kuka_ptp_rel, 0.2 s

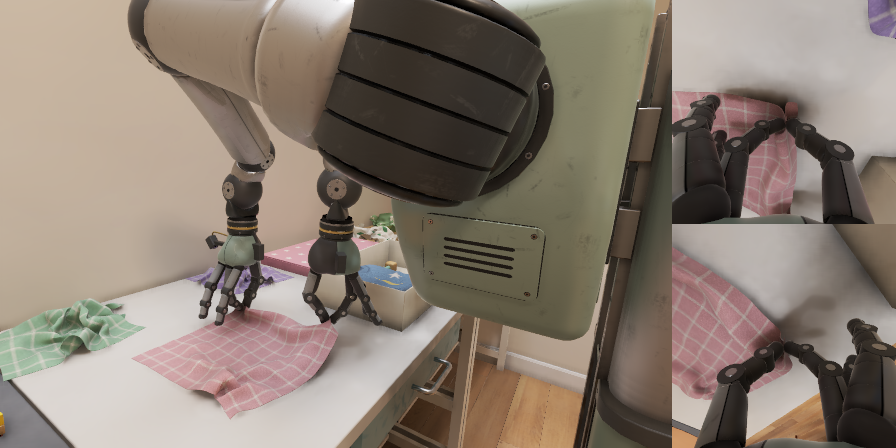R joints 110 17 -113 136 -66 0 -20, 332 -69 58, 3 -1 -100, -69 -72 -2, 0, tips 0 -9 145, 23 77 145, 0 7 147, -23 84 143. L joints 110 -6 -127 82 -54 25 -90, 533 -44 33, -1 1 -100, 1 -100 -1, 0, tips 0 11 144, 23 -78 145, 0 -6 146, -23 -78 145. Torso joints 648. Base. Camera -17 461 352, 54 -82 -19, -83 -55 5

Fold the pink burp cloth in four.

R: PTP_REL {A1 1.72, A2 0.19, A3 1.11, A4 0.48, A5 0.04, A6 1.86, A7 -0.25}
L: PTP_REL {A1 2.31, A2 0.30, A3 1.02, A4 0.10, A5 -1.23, A6 2.50, A7 -0.65}
